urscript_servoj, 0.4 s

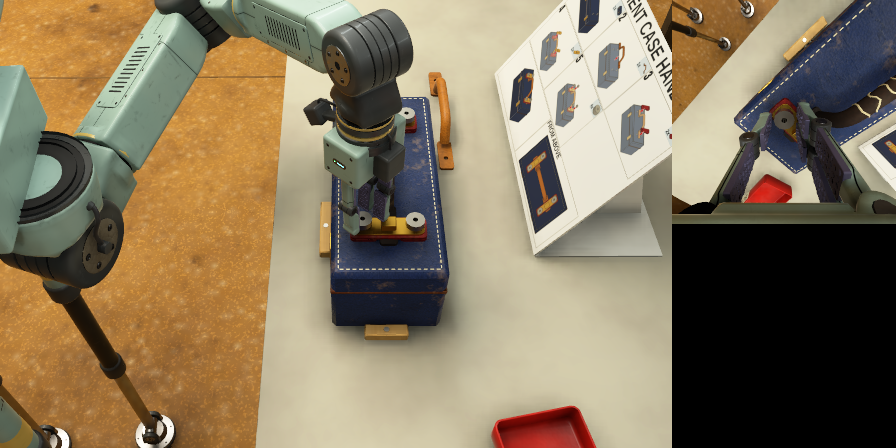R joints -66 104 62 119 63 107 167, 591 20 972, 0 0 -100, 73 68 0, 30. Torso joints 577. Base. Camera 521 -524 1639, 4 62 -78, 100 -8 -1
servoj([-1.1448, 1.8149, 1.0763, 2.0718, 1.1017, 1.8617, 2.9062])
rq_move(192)
set_torso([0.577])
set_base([0.000, 0.000, 0.0000])

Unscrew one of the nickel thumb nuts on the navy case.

servoj([-1.1447, 1.8143, 1.0764, 2.0713, 1.1019, 1.8619, 2.9077])
rq_move(217)
